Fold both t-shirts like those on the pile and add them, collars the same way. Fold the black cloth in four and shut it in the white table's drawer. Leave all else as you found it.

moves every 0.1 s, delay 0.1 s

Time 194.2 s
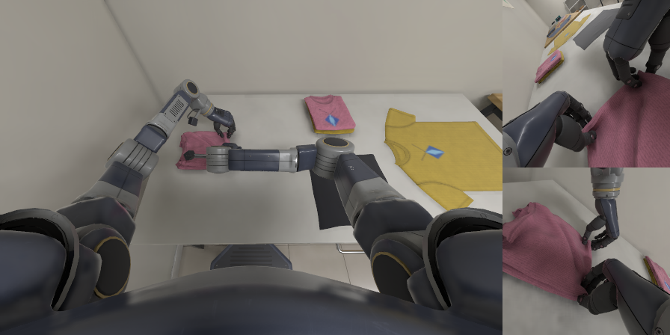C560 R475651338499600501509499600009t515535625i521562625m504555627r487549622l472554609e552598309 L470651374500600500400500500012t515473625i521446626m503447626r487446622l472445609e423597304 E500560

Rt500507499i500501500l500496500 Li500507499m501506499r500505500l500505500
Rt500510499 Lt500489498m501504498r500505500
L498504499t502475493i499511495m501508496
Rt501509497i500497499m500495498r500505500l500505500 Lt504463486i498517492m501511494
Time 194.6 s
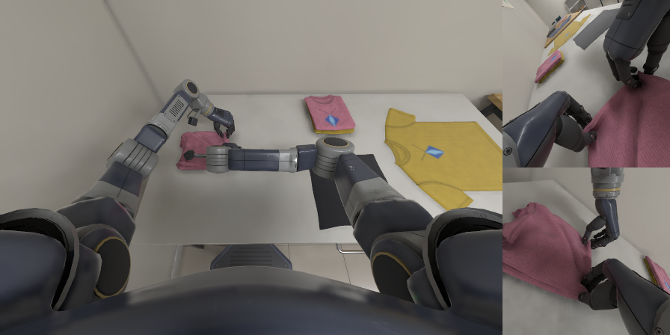C560 R475651338499600501509500600006t515539626i521563625m504557627r488547622l472549609e552598309 L470651374500600500400500500007t515472625i522449626m504450627r487452622l472450609e423597304 E500560

R500503499t502521490i499489497m500491496r500504500l500505500 L498503499t504463483i497519490m501512493
Rt504535483i499481494m501485494r500502500l500502500
Rt505538480i499480493m501484493 Lt504466484i498521490m501513493
Rt505537481 Lt504466484
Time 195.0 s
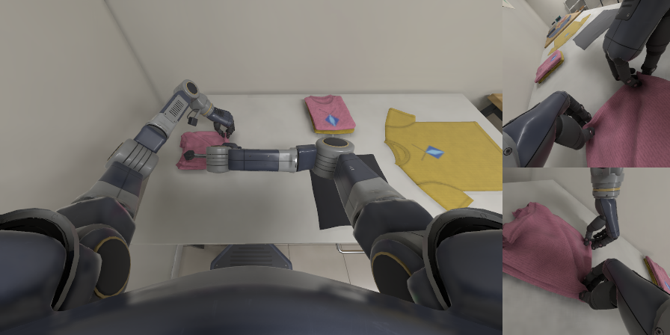C560 R475651338499600501509499600002t515542625i521560625m504557627r488551622l472553609e552598309 L470651374500600500400500500001t515466624i522449626m503450626r487453622l472451609e423597304 E500560

Li497522490
Rm503485493 Lt504465484
Li497522489
Lt504464483i497522489
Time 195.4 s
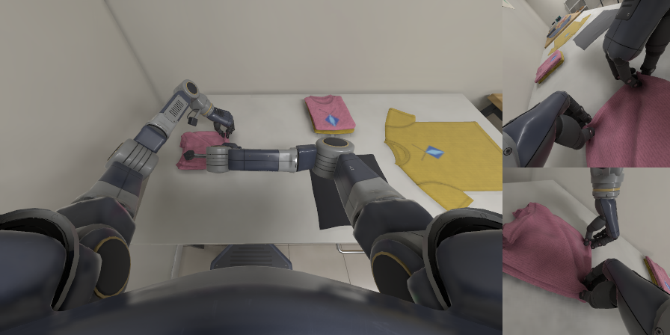C560 R475651338499600501509499600001t515542625i520560625m503556627r488550622l472552609e552598309 L470651374501600500400501500001t515466624i521450626m502451626r487453622l472451609e423597304 E500560

hold
R499499498 L497499500
R497493498 L495493500
R495487498 L495488500500499501500
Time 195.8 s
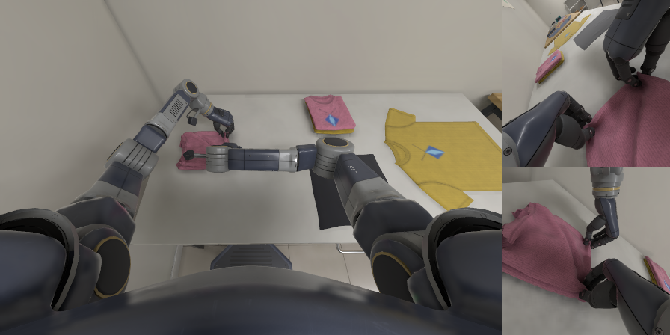C560 R475651337499600500509500600001t515543625i521560625m505557627r488550622l472552609e552598309 L469650374500600500400500500001t515466624i522450626m502451626r487453622l472451609e422597304 E500560

R496484497500499499500 L495484500
R496483497 L496482500
R496483497 L497483500
R495484497499500500500e494490504 L495483499
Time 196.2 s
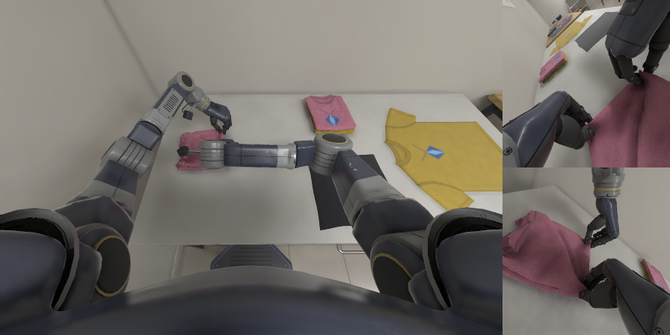C560 R473643336500600500508500600001t516543625i521560625m505557627r488550622l472552609e549595310 L467643374500600500400500499001t515466624i522450626m502451626r487453622l472451609e420594304 E500560

R493482498 L492482500500499499500
R491481498500499500500 L491481500500498498500
R490481497 L491481499
R490480498 L491480500500498499500
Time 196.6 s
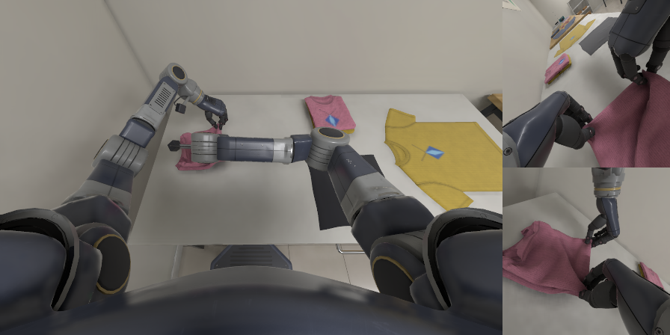C560 R469637336501600500507500600001t516543625i521560625m505557627r488550622l472552609e546592311 L464637374501600500400501497001t515466624i522450626m502451626r487453622l472451609e418593304 E500560

R490481498500499500500 L491480500500498499500
R493485498 L494485499500499499500
R497493498 L498493499
hold
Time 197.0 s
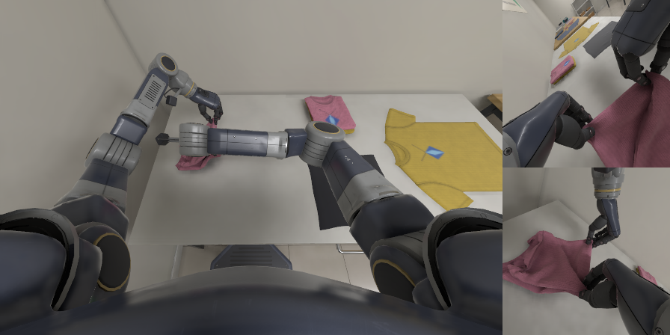C560 R465630335501600500506500600001t516543625i521560625m505557627r488550622l472552609e542588313 L460630375503600500400503495001t515466624i522450626m502451626r487453622l472451609e415591304 E500560

L501499499
hold
hold
L501499499
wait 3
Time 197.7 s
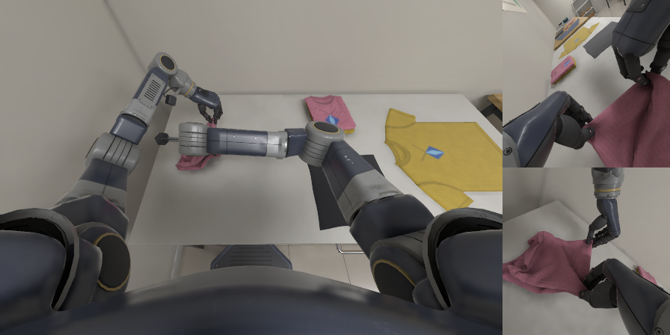C560 R465630335501600500506500600001t516543625i521560625m505557627r488550622l472552609e542588312 L460630375503600500400503495001t515466624i522450626m502451626r487453622l472451609e415590304 E500560

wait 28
R500488500500499499500e496491503 L497487500501498500500
R498477502501498497500e493483505 L493476500501497499500e492490501
R497473502501497496500e491481505 L491471500501497498500e491488500
R496473501501497496500 L491473500501496496500e492491500
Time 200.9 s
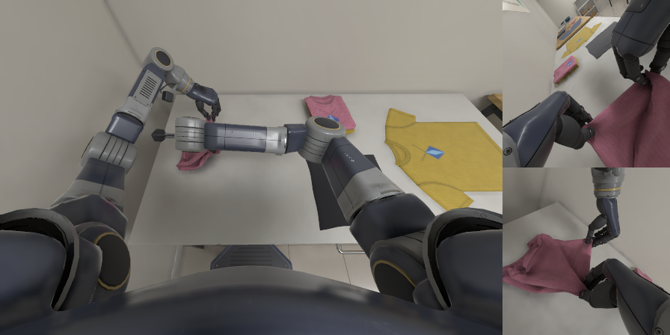C560 R465623336504600501504499600001t516543625i521560625m505557627r488550622l472552609e539582314 L458623375504600501400504492001t515466624i522450626m502451626r487453622l472451609e412588303 E500560

R497473502501497496500 L492473501501496495500
R497473502501497495500 L491473501501496496500
R497473502501498495500 L492473501501496496500
R498474502501498496500 L492474500501496496500
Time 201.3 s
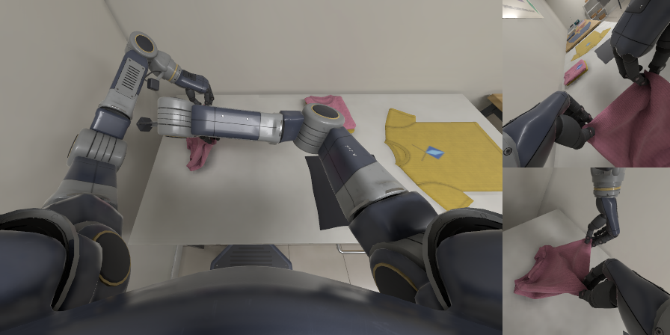C560 R463613338510600502500498600001t516543625i521560625m505557627r488550622l472552609e536577315 L455613376510599503401510487001t515466624i522450626m502451626r487453622l472451609e409585303 E500560

R502478502501496496500 L495478500501495496500
R507482502502494496500 L499481500501494496500
R510483503502494496500 L501483501501493496500
R511483504502494496500e507488503 L501484501502493496500
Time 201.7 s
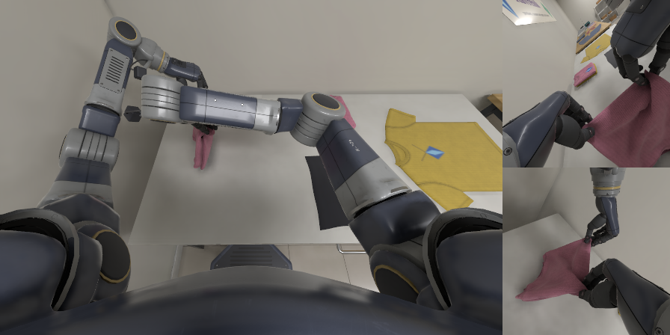C560 R464603339516599505493496600001t516543625i520560625m505557627r488550622l472552609e534571316 L452603377516599505403517480001t515466624i522450626m502451626r487453622l472451609e407584302 E500560

R510484504502494496500e508486503 L500484500502493495500
R509484503502494496500 L500483499502493495500
R509484503502494496500 L500484500502493496500
R510483504502494496500 L501484500502493496500t505464483
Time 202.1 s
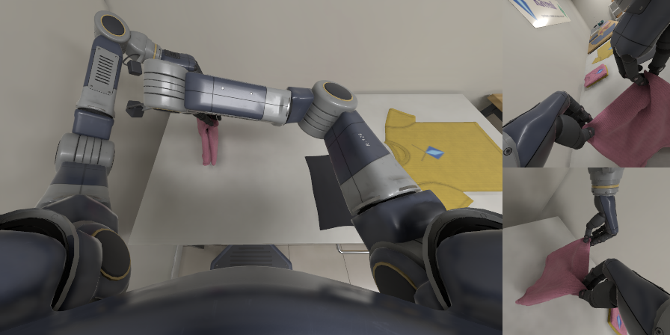C560 R468597341522597510484494599000t516543625i520561625m505557627r488550622l472552609e538565317 L452596377522597510408524470001t515466624i522450626m502451626r487453622l472451609e405585299 E500560

R510484504502495496500 L501483499502493496500e494499496
R510484504503494497500 L501484499502493496500
R514487505503493496500 L504486500503493496500
R519489506503492496500 L507489500504492496500
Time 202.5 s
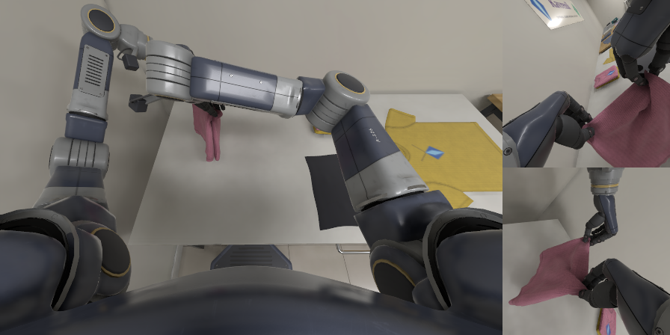C560 R472590344526595515474491596000t517543625i520561625m505557627r488550622l472552609e542561318 L453589378526595515413530461001t515466624i522450626m502451626r487453622l472451609e402586297 E500560

R520491507503491496500 L509491500504491496500
R520491508503491496500 L509491499503491496500
R520491508504491496500e526495500 L509490499504491496500
R520490508504491496500e526494498 L509490499504491496500
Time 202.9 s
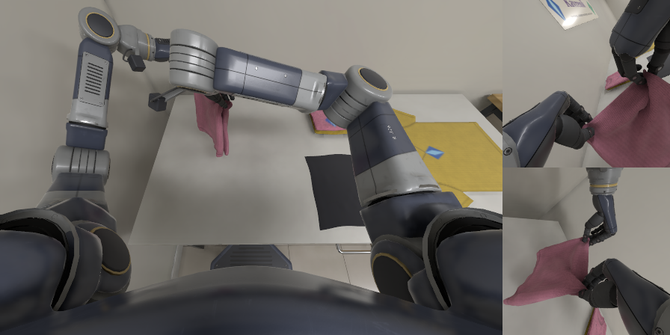C560 R480585348530593523461489592000t517544625i520561626m505557628r488550622l472552609e551560318 L456585379530593523421538452001t515466624i522450626m502451626r487453622l472451609e401590295 E500560

R520491507504491496500e526497498 L509491498504491496500
R519491508504491496500e525498497 L509491499504490496500
R519490508504491497500e525498496 L510490499505490497500
R520492508504491497500e526502495 L510493498505491497500
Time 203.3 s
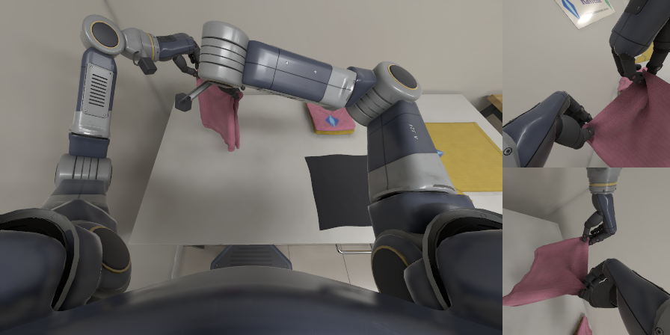C560 R488581353531589534448486584000t517544625i520561626m505557628r488550622l472552609e562557318 L459581379531589534431545444001t514466624i522450626m502451626r487453622l472451609e401593292 E500560

R519493510505491498500e528500493 L510493498505491497500
R519497510505491498500e528503492 L510496499504490497500e501507497
R519497510504491497500 L511497499504490498500
R519497511504490498500 L511497498505491498500
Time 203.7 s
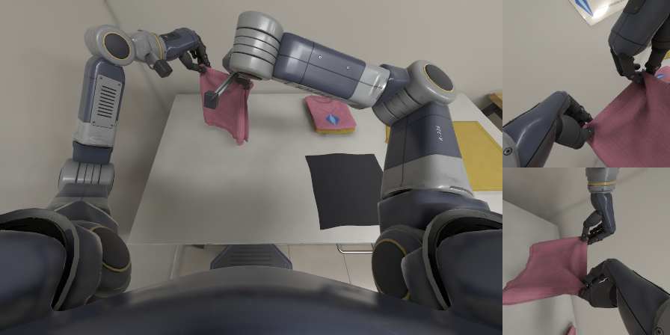C560 R497578358529585545435483574000t518544625i520561626m505557628r488550622l472552609e577558314 L464578380529585545443553437000t514466624i522450626m502450626r487453622l472451609e401597290 E500560

R519499510505490498500 L512499498505491498500
R518497511505491499500 L512497499505490498500
R518497511505491499500 L512497498505490499500
R518498511505490499500 L512498498505490499500
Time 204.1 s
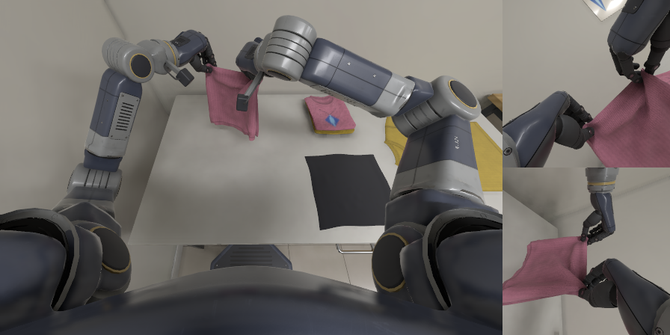C560 R503577363525581554425481564000t518545625i520562626m505557628r488550622l472552609e586561310 L468577380525581554453558434000t514465624i522450626m502450626r487453622l472451609e403600290 E500560

R518498511505490499500 L512498498505490499500
R517498511505490499500 L512497498505491499500
R513498511505491499500e518507487 L509498498505491499500
R510499510504492499500e512505490 L506499498505491500500
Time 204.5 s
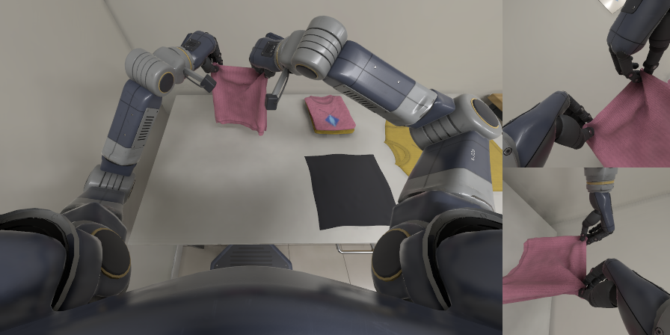C560 R510577369517576563416478550000t518545624i520562626m505556628r488550622l472552609e595566304 L473576380518576562464564432000t514465624i522450626m502450626r487453622l472451609e409605291 E500560

R508500510504492499500e510505491 L505500498504491500500
R507500510504492500500 L505499498504491499500
R507500509504492500500 L505500498504491500500
R507500509504491500500 L505500498504491500500
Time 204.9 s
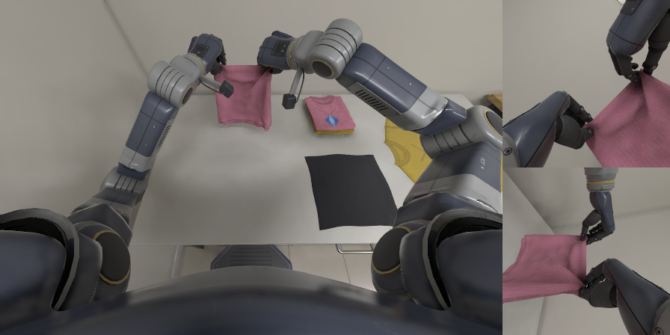C560 R514577374509572569410476537000t518545624i520562626m505556627r488550622l472552609e601568300 L475577380509572569474569432000t514465624i522450626m502450626r487453622l472451609e415609291 E500560

R507500510504491500500 L506500498504492500500
R507500509504492500500 L506500498504492500500
R504500505 L503500499503495500500
L500499499
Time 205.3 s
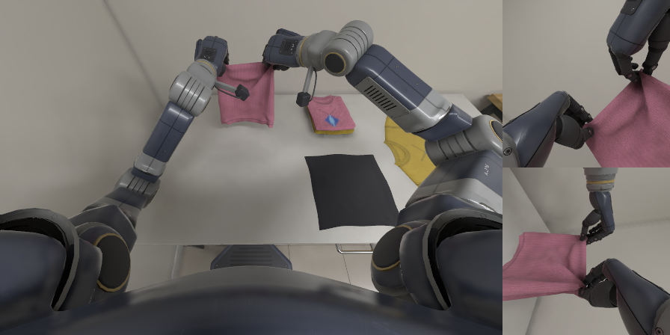C560 R516577379500568574406474524000t519545624i520562626m505556627r488550622l472552609e603570297 L477577379501568574482573434000t514465624i522450626m502450626r487453622l472451609e422612292 E500560

R499499499
L499499498
hold
hold
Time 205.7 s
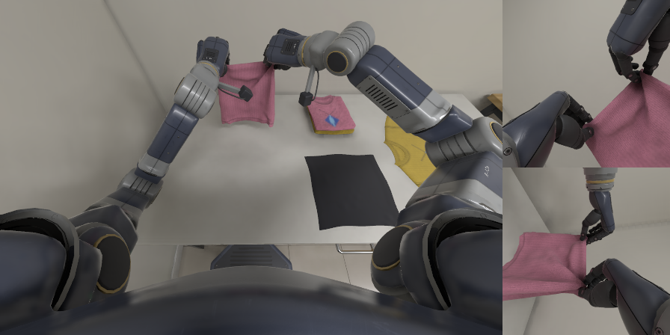C560 R517577380500567574406474523000t519545624i520562626m505556627r488550622l472552609e604571296 L478577380499567574483573434000t514465624i522450626m502450626r487453622l472451609e422612292 E500560

L499500499
hold
L499500499
hold
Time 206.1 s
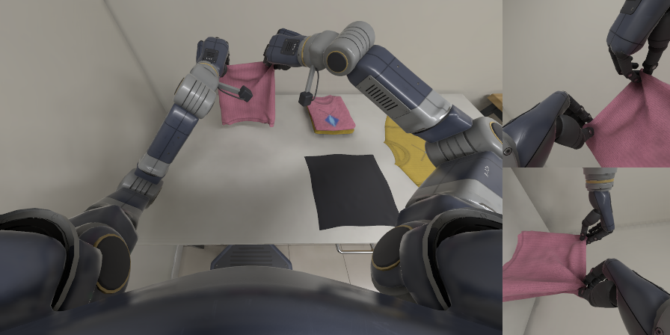C560 R517577380500567574406474523000t519545624i520562626m505556627r488550622l472552609e603571296 L477577380499567574483573434000t514465624i522450626m502450626r487453622l472451609e422612292 E500560

hold
hold
hold
hold
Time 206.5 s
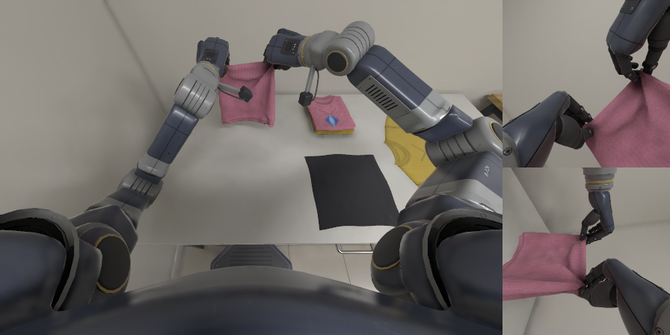C560 R517577380500567574406474523000t519545624i520562626m505556627r488550622l472552609e603571296 L477577380499567574483573434000t514465624i522450626m502450626r487453622l472451609e422612292 E500560

hold
hold
hold
hold
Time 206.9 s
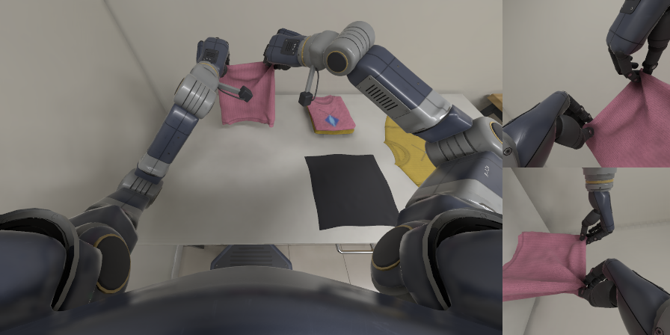C560 R517577380500567574406474523000t519545624i520562626m505556627r488550622l472552609e604571296 L477577380499567574483573434000t514465624i522450626m502450626r487453622l472451609e422612292 E500560

hold
hold
hold
hold
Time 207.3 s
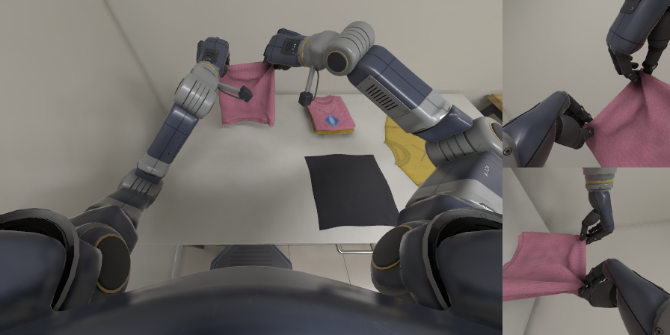C560 R517577380500567574406474523000t519545624i520562626m505556627r488550622l472552609e604571296 L477577380499567574483573434000t514465624i522450626m502450626r487453622l472451609e422612292 E500560

hold
hold
hold
hold
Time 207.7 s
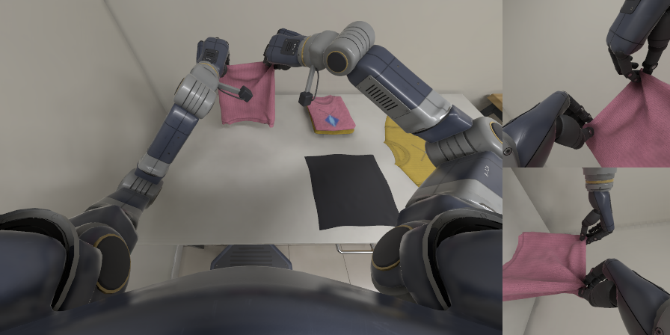C560 R517577380500567574406474523000t519545624i520562626m505556627r488550622l472552609e604571296 L477577380499567574483573434000t514465624i522450626m502450626r487453622l472451609e422612292 E500560

hold
B500497500
B500490500
B500481500
B501471500
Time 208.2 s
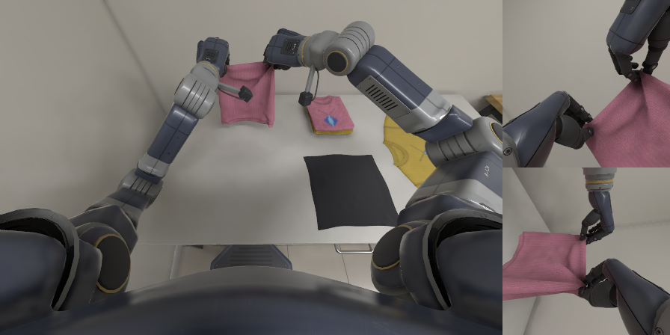C560 R517577380500567574406475523000t519545624i520562626m505556627r488550622l472552609e604571296 L478577380500567574483573434000t514465624i522450626m502450626r487453622l472451609e423612292 E500560

B501462500
B501455499
R503499499500499500500 B501449499
B501443500
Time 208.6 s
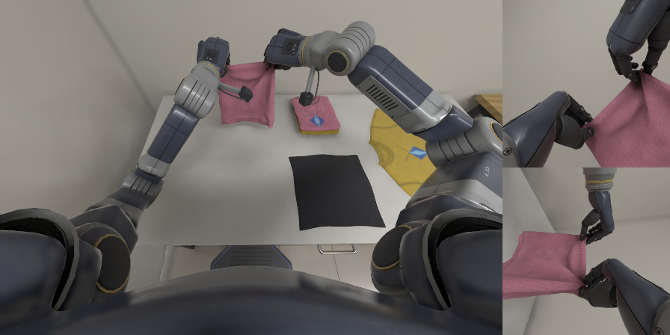C560 R517577380500567574406475523000t519545624i520562626m505556627r488550622l472552609e601571296 L478577380500567574483573434000t514465624i522450626m502450626r487453622l472451609e420612291 E500560

R500499498 B501438500
B501436499
B501435499
B502435500
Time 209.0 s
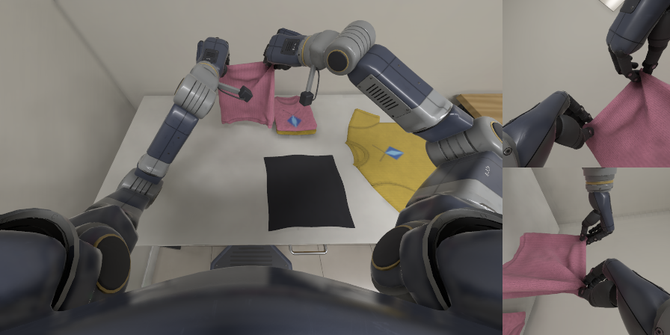C560 R517577380499567574406475522000t519545624i520562626m505556627r488550622l472552609e600570296 L477577380500567574483573434000t514465624i522450626m502450626r487453622l472451609e418612291 E500560

B502436500
B501440500
B501444499
B501450499
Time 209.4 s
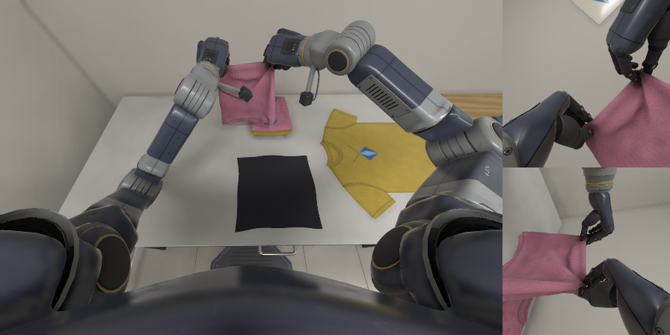C560 R516577380499567574406474522000t519545624i520562626m505556627r488550622l472552609e600570296 L477577380499567574483573434000t514465624i522450626m502450626r487453622l472451609e418612291 E500560

B501457500
B501465500
B501473500
B500483500
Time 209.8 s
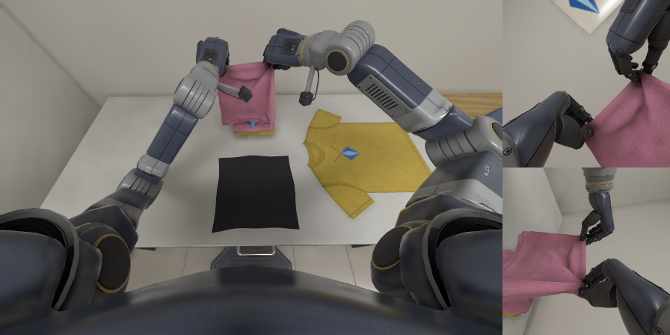C560 R516577380499567574406474522000t519545624i520562626m505556627r488550622l472552609e601570297 L477577380499567574483573434000t514465624i522450626m502450626r487453622l472451609e419612291 E500560

B500492500
hold
hold
hold
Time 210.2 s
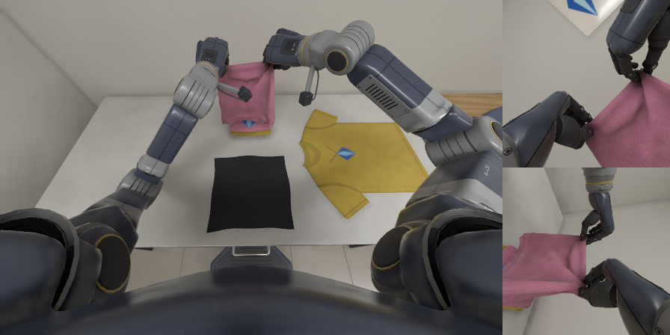C560 R516577380499567574406475522000t519545624i520562626m505556627r488550622l472552609e604570297 L477577380499567574483573434000t514465624i522450626m502450626r487453622l472451609e422612291 E500560

hold
hold
hold
hold
